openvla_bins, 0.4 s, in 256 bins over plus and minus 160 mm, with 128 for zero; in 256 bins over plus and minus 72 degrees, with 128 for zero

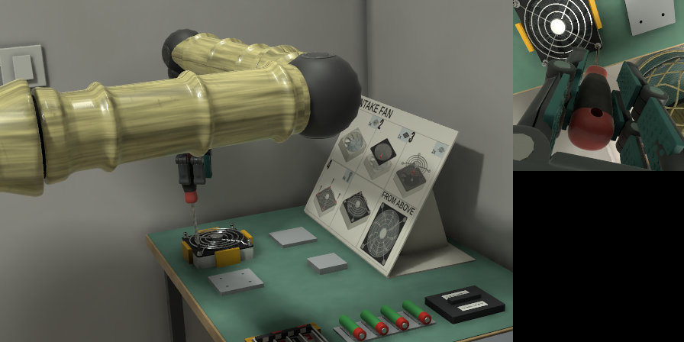R -118 1 1547, 6 96 28, -23 29 -93, 31. Base. Camera 631, -6 -96 -28

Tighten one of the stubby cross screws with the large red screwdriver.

128 133 128 130 165 139 0 128 128 128
